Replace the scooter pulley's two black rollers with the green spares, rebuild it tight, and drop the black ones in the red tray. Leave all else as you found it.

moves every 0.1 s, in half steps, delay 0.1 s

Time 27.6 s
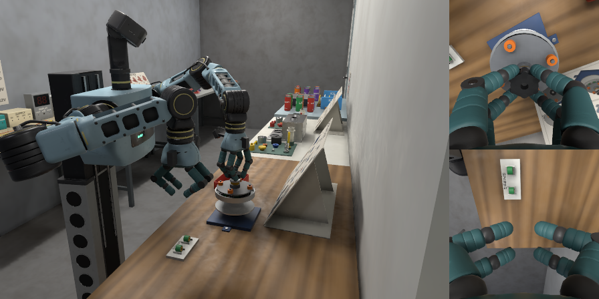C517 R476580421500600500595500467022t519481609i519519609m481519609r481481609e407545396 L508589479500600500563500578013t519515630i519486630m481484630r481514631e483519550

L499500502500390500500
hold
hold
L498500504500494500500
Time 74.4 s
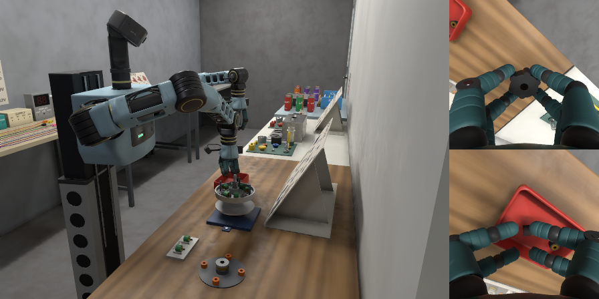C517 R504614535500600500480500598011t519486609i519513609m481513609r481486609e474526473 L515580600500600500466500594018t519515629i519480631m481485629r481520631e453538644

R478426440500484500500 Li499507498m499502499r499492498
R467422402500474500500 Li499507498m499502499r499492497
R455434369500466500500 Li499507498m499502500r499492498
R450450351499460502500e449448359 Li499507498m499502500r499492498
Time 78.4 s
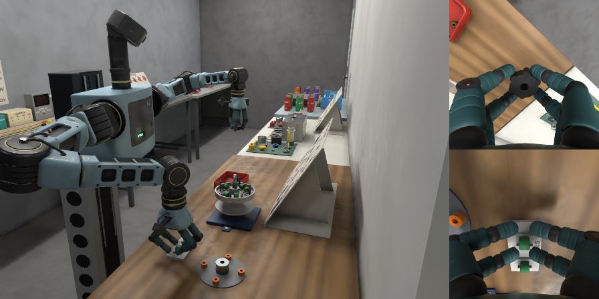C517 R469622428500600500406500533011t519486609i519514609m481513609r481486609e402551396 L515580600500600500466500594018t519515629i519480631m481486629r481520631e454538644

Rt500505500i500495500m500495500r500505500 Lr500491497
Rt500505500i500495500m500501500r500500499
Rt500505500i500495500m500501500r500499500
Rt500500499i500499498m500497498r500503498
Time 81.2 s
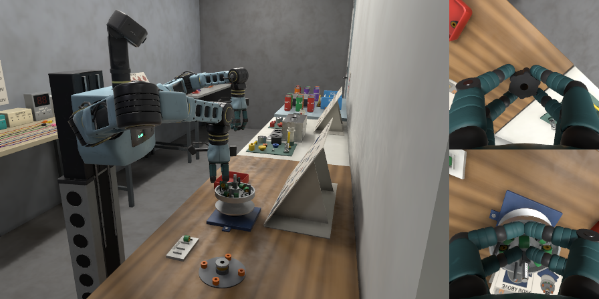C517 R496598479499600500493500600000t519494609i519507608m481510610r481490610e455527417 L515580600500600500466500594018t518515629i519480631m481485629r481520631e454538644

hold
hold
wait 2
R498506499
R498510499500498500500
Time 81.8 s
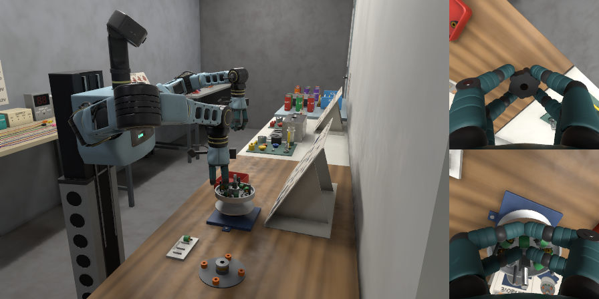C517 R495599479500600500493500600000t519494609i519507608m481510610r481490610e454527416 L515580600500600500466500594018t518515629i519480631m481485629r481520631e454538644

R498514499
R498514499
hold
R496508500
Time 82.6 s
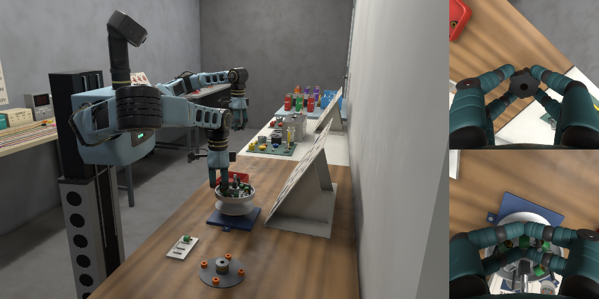C517 R495601479500600500493500600000t519494609i519507608m481510610r481490610e455528416 L515580600500600500466500594018t518515629i519480631m481485629r481520631e454538644

Lm500502499
hold
R498502499
R498504499
R498506499
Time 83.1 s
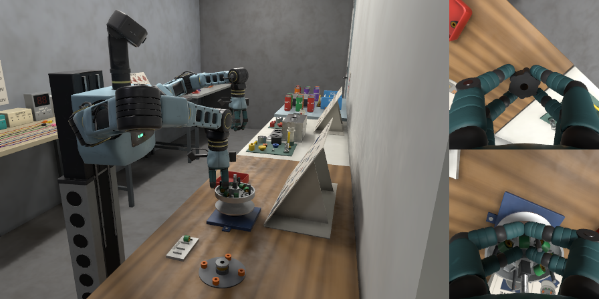C517 R495602479500600500493500600000t519494609i519507608m481510610r481490610e455528416 L515580600500600500466500594018t518515629i519480631m481485629r481520631e454538644

R498508499
hold
R500506500
hold
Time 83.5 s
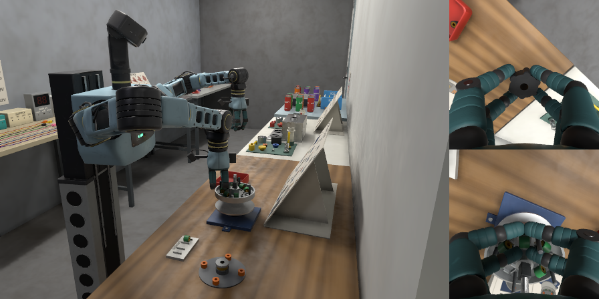C517 R495602478500600500493500600000t519494609i519507608m481510610r481490610e455528416 L515580600500600500466500594018t518515629i519480631m481485629r481520631e454538644

hold
hold
hold
Rt500499499i500500499m500497497r500503497
Rt500496500i500504500m500501498r500499498
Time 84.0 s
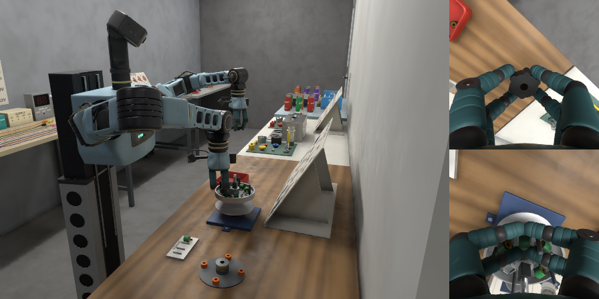C517 R496603479500600500493500600000t519494609i519507608m481510611r481490610e455529417 L515580600500600500466500594018t518515629i519480631m481485629r481520631e454538644

Rt500493501i500506501m500504499r500497499
Rt500494501i500506501m500504499r500496499
Rr500497500
hold
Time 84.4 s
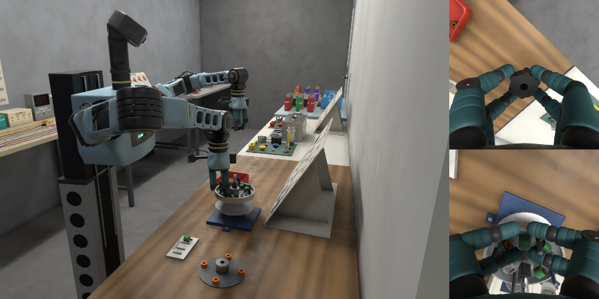C517 R496603479500600500493500600008t519488609i519512609m481512609r481488609e455529417 L515580600500600500466500594018t518515629i519480631m481485629r481520631e454538644

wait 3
R498498499
R498484499
R496464498
R491432490500492500500
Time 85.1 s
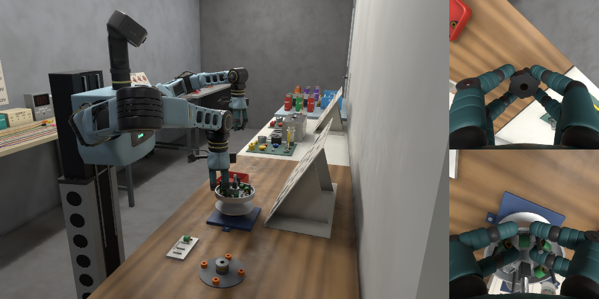C517 R496602479500600500493500600011t519486609i519514609m481514609r481486609e455528416 L515580600500600500466500594018t518515629i519480631m481485629r481520631e454538644

R481412474500478500500
R462424437500446500500
R441454402500416500500
R426490375499394502500
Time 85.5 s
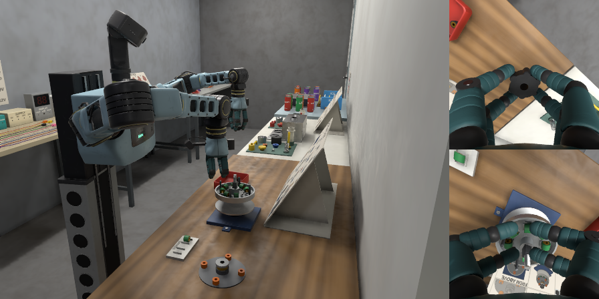C517 R493590475501600500482500598011t519486609i519514609m481514609r481486609e449525413 L515580600500600500466500594018t518515629i519480631m481485629r481520631e454538644

R420518364497386501500
R422548369497388501500
R427574383497396501500
R441604406497416501500
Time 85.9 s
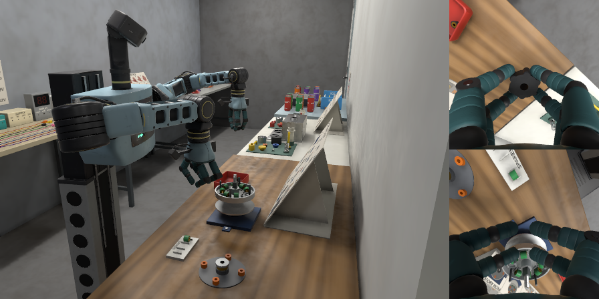C517 R482590454501600501429500571011t519486609i519514609m481514609r481486609e428535399 L515580600500600500466500594018t518515629i519480631m481485629r481520631e454538644

R455626430497438501500
R471626457497462501500
R484610477497478501500
R491574490
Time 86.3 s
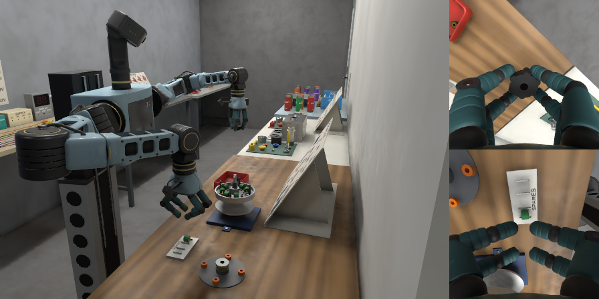C517 R474608441500600501407500537011t519486609i519514609m481514609r481486609e413546396 L515580600500600500466500594018t518515629i519480631m481485629r481520631e453538644

Lm499501500
hold
Lm499501500r499492497
R497502501 Lm499502500
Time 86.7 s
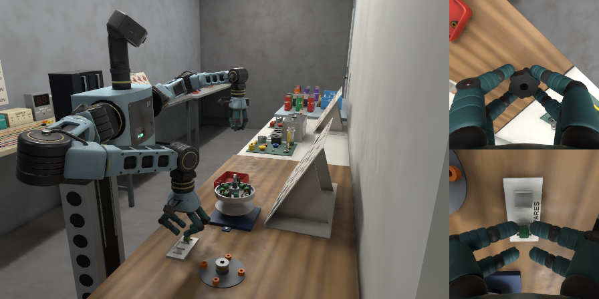C517 R473617440500600500406500533011t519486609i519514609m481514609r481486609e413547396 L515580600500600500466500594018t518515629i519480631m481485629r481520631e454538644

hold
R498504499 Li499508498r499492498
R498506495 Li499508498r499492498
R499510493500498500500 Li499508498m499502499r499492498
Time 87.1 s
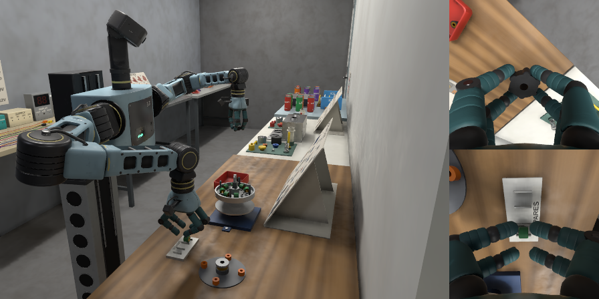C517 R473617440500600500406500533011t519486609i519514609m481514609r481486609e413547396 L515580600500600500466500594018t518515629i519480631m481485630r481520631e454538644

R498516495 Lm499502499r499492497
R499520497 Lm499502499r499492497
R498520499 Lm499501499r499492497
R498518499 Li499508498r499492498
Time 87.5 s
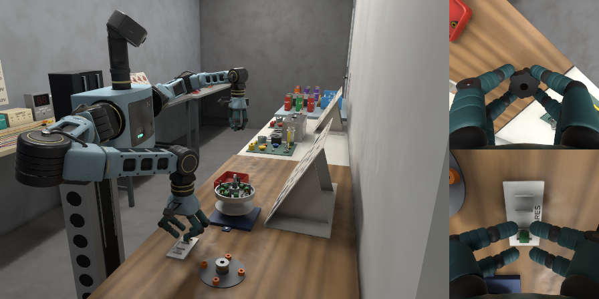C517 R473619439500600500405500533011t519486609i519514609m481514609r481486609e413548396 L515580600500600500466500594018t518515629i519480631m481485629r481520630e454538644

R497516501 Li499508498m499502500r499492498
R497514501 Li499508498m499502500r499492498
Li499508498m499502500r499492498
Li499508497m499502499
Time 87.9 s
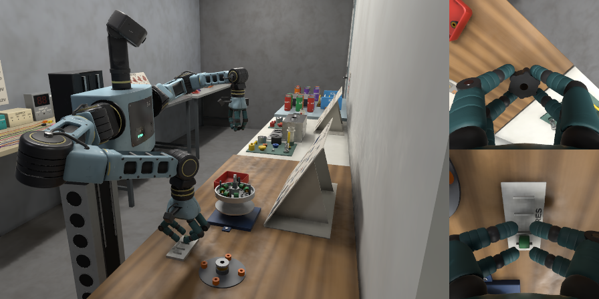C517 R473621439500600500405500533011t519486609i519514609m481514609r481486609e413548396 L515580600500600500466500594018t518515629i519480631m481485629r481520631e454538644

Li499508497m499502499r499492497
Li499508497m499502499r499492497
Li499507498m499501500r499492498
Rt500505500i500495500m500495500r500505500 Li499507498m499501500r499492498
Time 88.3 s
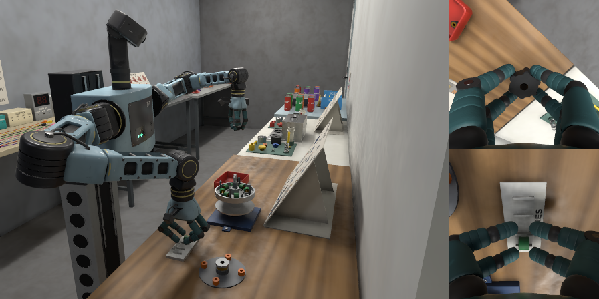C517 R473622439500600500405500533011t519486609i519514609m481514609r481486609e413548396 L515580600500600500466500594018t518515629i519480631m481485629r481520630e454538644

Li499507498m499502500r499492498
Rt500505500i500495500m500495500r500505500 Lt501499499i499508497m499502499r499492497
Rt500505500i500495500m500495500 Li499508497m499502499r499492497
Rt500505500i500495500m500500499r500499500 Li499508498m499502499r499492498
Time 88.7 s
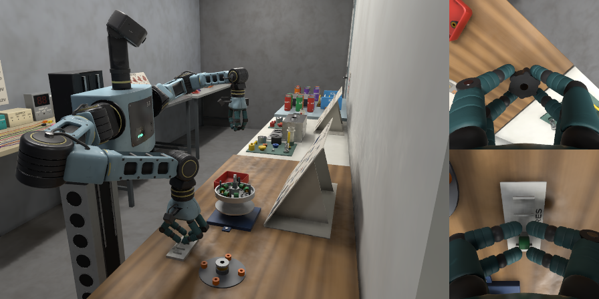C517 R473622439500600500405500533002t519491609i519509609m481510609r481490609e413548396 L515580600500600500466500594018t519515629i519480631m481485630r481520631e454538644

Rt500501499i500498498m500497498r500503498 Lt500499500i499507498m499502499r499492498
R498500499 Li499507498m499501500r499492498
R498484499t500499498 Li499508498m499501500r499492498
R500462500 Li499508498m499501500r499492498
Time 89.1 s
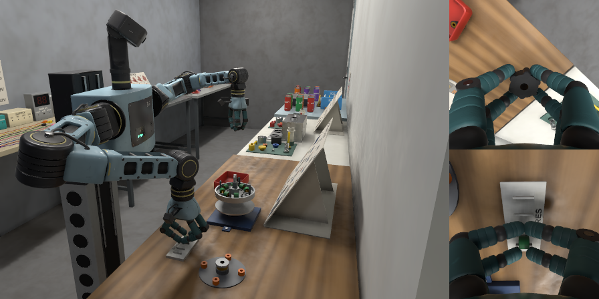C517 R473622439500600500405500533000t519493609i519507609m481510609r481490609e413548396 L515580600500600500466500594018t519515629i519480631m481485629r481520631e454538644

R502422501500498500500t500501499i500499499m500496498r500504498 Li499508498m499502499r499492498
R505386504500494500500i500498498m500496497r500505497 Li499508498m499502499r499492498
R515360511500488500500 Li499508498m499502499r499492498
R526350520500478500500t500500499i500500499m500497498r500503498 Li499508498r499492498
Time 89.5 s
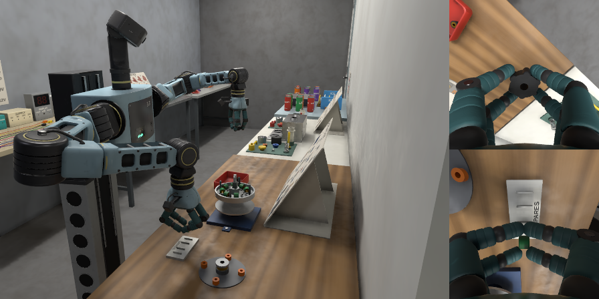C517 R474612439500600500405500532000t519493608i519507608m481510610r481490610e412547396 L515580600500600500466500594018t519515629i519480631m481485629r481520631e454538644

R546352535500462500500t500499500e569438513 Li499508498m499502500
R565364551500448500500t500500501e595426522 Li499508498m499502500
R589386566499430502500t500501500i500499499m500496497r500504497e619418537 Li499508498
R607414580499416502500t500502499i500498499r500505497e633422555 Lm499502499r499492497
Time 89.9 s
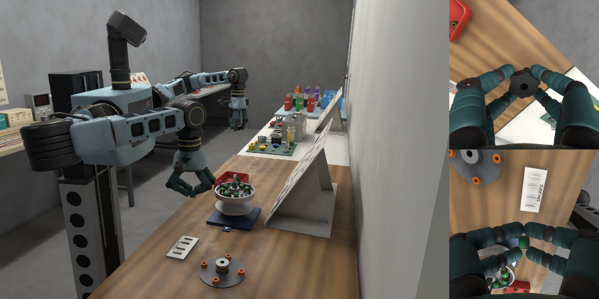C517 R480588444501600500401501515000t519492608i519507607m481510610r481490610e420539397 L515580600500600500466500594018t519515629i519480631m481485630r481520631e454538644

R622446591500404500500 Lm499502499
R629472599501400498500t500501499 Lm499502499
R631496600501398498500t500499500i500500501m500497498r500503498
R624518594502402496500
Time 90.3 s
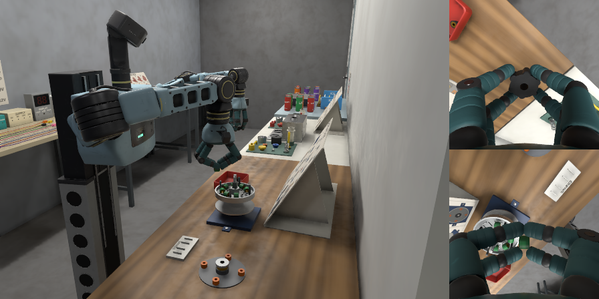C517 R498576457499600500406499466000t519493608i519507607m481510610r481490610e442528407 L515580600500600500466500594018t519515629i519480631m481486629r481520631e454538644

R597566573502422496500
R563608550502448496500t500502499i500498498m500495496r500505496
R533628525t500502499i500498498m500495497r500505497
R513618510502488496500
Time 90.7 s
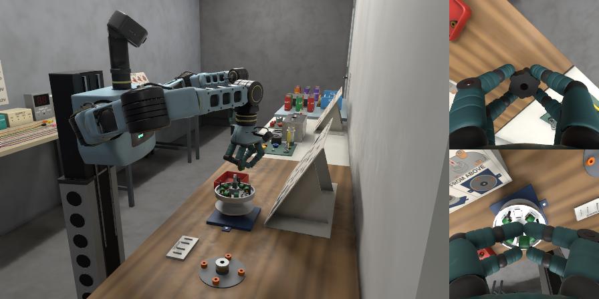C517 R516583470498600500431499428000t519492608i519507608m481510610r481490610e459530420 L515580600500600500466500594018t519515629i519480631m481486629r481520631e454538644

R503580503t500500501i500500501m500497498r500503498
Rt500500501i500500501
R498516499t500499500i500499500
Rt500501499i500499499m500496497r500504497 Li500508497
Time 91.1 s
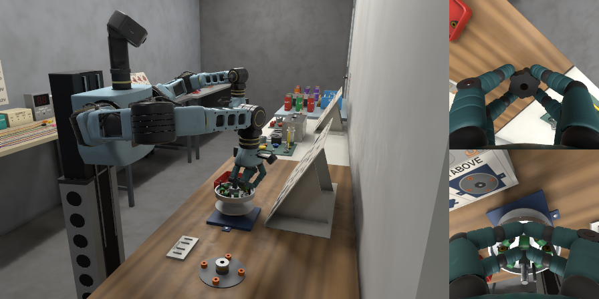C517 R518598471499600500435500424000t519493609i519507608m481510610r481490610e461536421 L515580600500600500466500594018t519515629i519480631m481486629r481520631e453538644

Ri500498498r500505497
Rt500502499
Rt500501500i500500499m500497498r500503498 Lr500492498
R498504499t500500499
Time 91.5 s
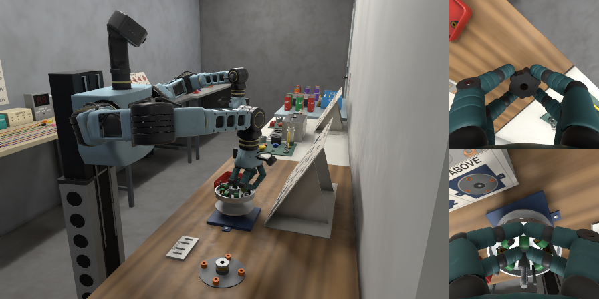C517 R518599471500600500435500424000t519493608i519506608m481510610r481490610e461536420 L515580600500600500466500594018t519515629i519480631m481486629r481520631e453538644

R498508499t500500499
R500512500t500500499i500499500
R500514500t500501500i500498499m500495497r500505497
R498512499e501494503
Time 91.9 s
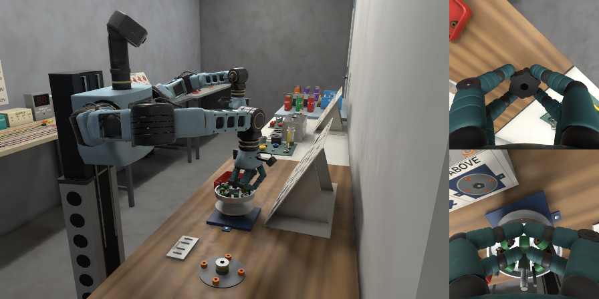C517 R518600471500600500435500424000t519493608i519507607m481510610r481490610e461537420 L515580600500600500466500594018t519515629i519481631m481486629r481520631e454538644

R498510499e501494503
R498506499t500500501i500500501m500497498r500503498e498496499
Rt500499500i500500501
Rt500500499i500499500
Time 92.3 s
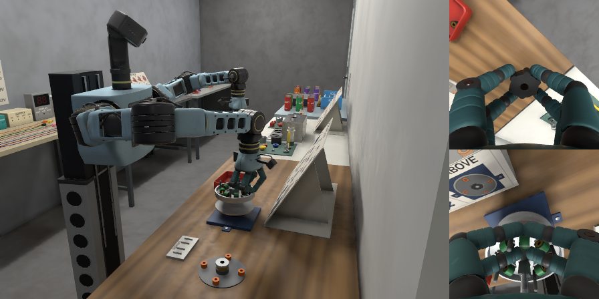C517 R518601471500600500435500424000t519493608i519507607m481510610r481490610e461536421 L515580600500600500466500594018t519515629i519481631m481486629r481520631e454538644

Rt500502499i500498498m500495497r500505497
Rt500502499
hold
R498502499t500499500i500500499m500497498r500503498
R498504499498502499500t500499500i500500501
R498506499i500499500
R498508499t500501499i500499499m500496497r500504497
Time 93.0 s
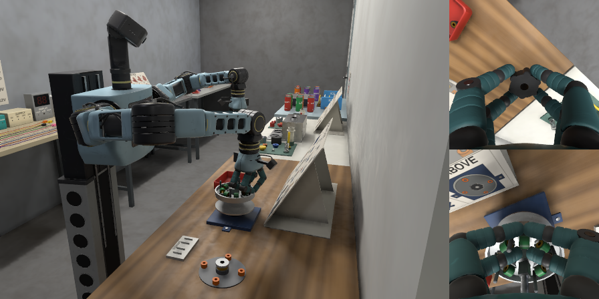C517 R518602471500600500435500424000t519492608i519507608m481510610r481490610e461537421 L515580600500600500466500594018t519515629i519481631m481486629r481520631e454538644

Rt500502499i500498499 Lt499500500
Ri500498499
Rt500501500i500500499m500497498r500503498
R498502499i500501500 Li500507498
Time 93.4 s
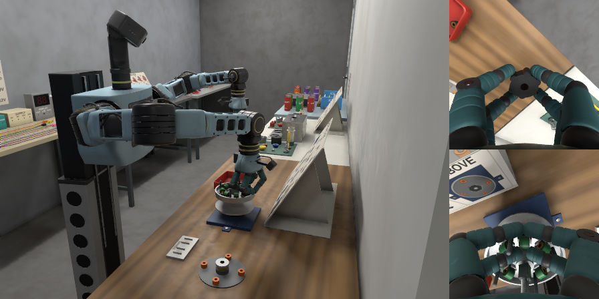C517 R518603471500600499434500425000t519493608i519506608m481510610r481490610e462537421 L515580600500600500466500594018t518515629i519481631m481486629r481520631e454538644

Ri500500499
Ri500499500
Ri500497499m500495497r500505497
Ri500498499m500496497r500504497
Rt500497500i500502500m500499498r500501498
Rt500494501i500506501m500502499r500498499
Rt500494501i500507502m500503500r500496500
Ri500505501m500504500r500496500
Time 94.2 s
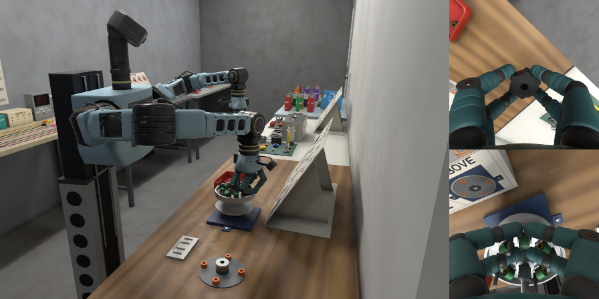C517 R518603471500600499434500425002t519490608i519509608m481510609r481490609e462537421 L515580600500600500466500594018t518515629i519481631m481486629r481520631e454538644

Rm500502500
Rm500501500r500498500
Rr500498500
R497492501
R497476501
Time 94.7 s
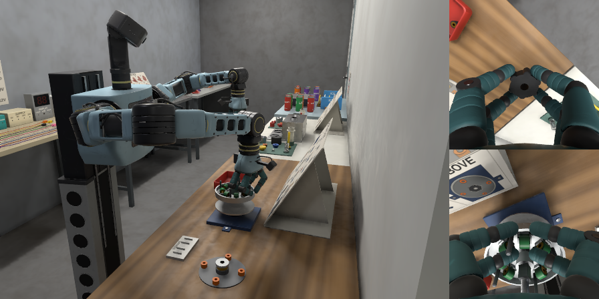C517 R518603471500600499434500425011t519486609i519513609m481513609r481485609e462537421 L515580600500600500466500594018t518515629i519481631m481486629r481520631e454538644

R495448491500498500500
R491420476500496500500r500501500
R480416445500490500500
R467436407502482501500
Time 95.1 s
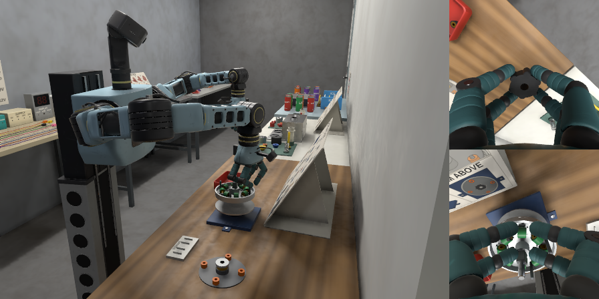C517 R517594469501600500435500424011t519486609i519513609m481513609r481485609e460534420 L515580600500600500466500594018t518515629i519481631m481486629r481520631e454538644

R455468370500476500500r500501500
R448492350500472500500
R446510345499470502500e398522429
R446524345499470502500e400524440
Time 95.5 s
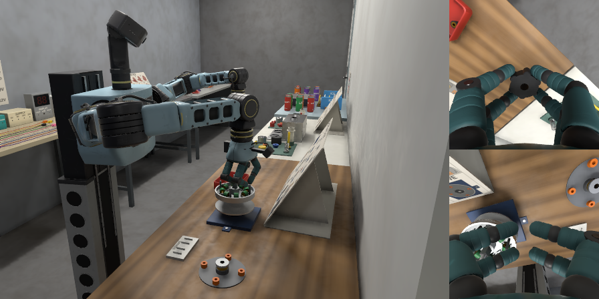C517 R511588449501600500446501416011t519486609i519513609m481513609r481486609e448534409 L515580600500600500466500594018t518515629i519481631m481486629r481520631e453538644

R448542350499472502500
R449562357497472501500
R456586373497476501500
R462612393497480501500
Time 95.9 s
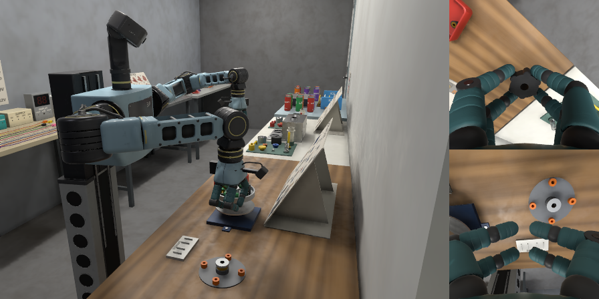C517 R503594426501600501460501408011t519486609i519513609m481513609r481486609e432539400 L515580600500600500466500594018t518515629i519481631m481486629r481520631e454538644

R472624424497486501500
R481620454
R488592477498496499500
R493556490
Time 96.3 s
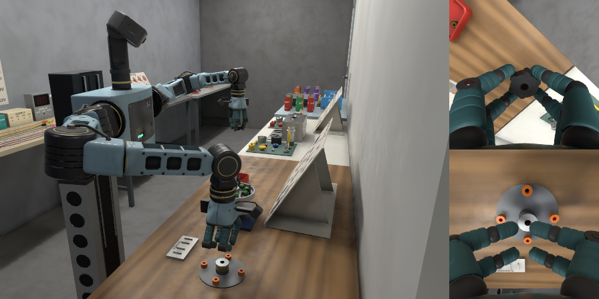C517 R499613413500600500467500405011t519486609i519513609m481513609r481486609e425545397 L515580600500600500466500594018t518515629i519481631m481486629r481520631e454538644

hold
hold
hold
hold
R500510500500498500500t500494500i500506500m500506500r500495500
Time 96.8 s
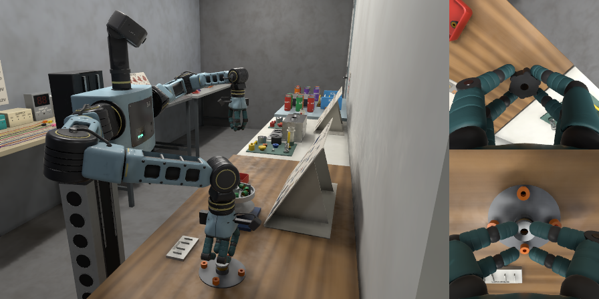C517 R498618413500600500468500405011t519486609i519513609m481513609r481486609e425547397 L515580600500600500466500594018t518515629i519481631m481486629r481520631e454538644

R500520500
R500530500t500496500
R498536499i500502500m500502500
R498536499r500499500
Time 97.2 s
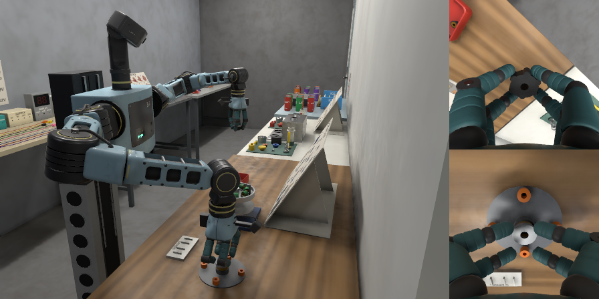C517 R499620413500600500469500405021t519481609i519519609m481519609r481482609e426547397 L515580600500600500466500594018t518515629i519481631m481486629r481520631e454538644

R498534499
R497530501e509500500
R497524501
hold
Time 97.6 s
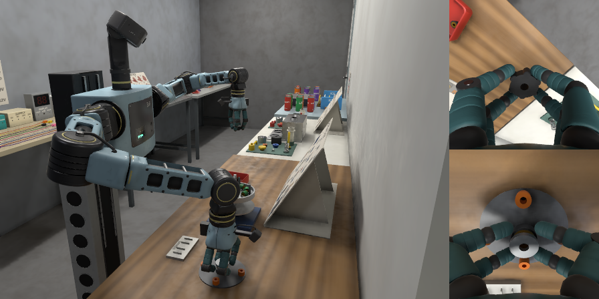C517 R499626413500600500469500405022t519481609i519519609m481519609r481481609e427548398 L515580600500600500466500594018t518515629i519481631m481486629r481520631e454538644

hold
hold
Rt500505500i500495500m500495500r500505500 Li499507498m499502499r499492498
Li499507498m499502499r499492498
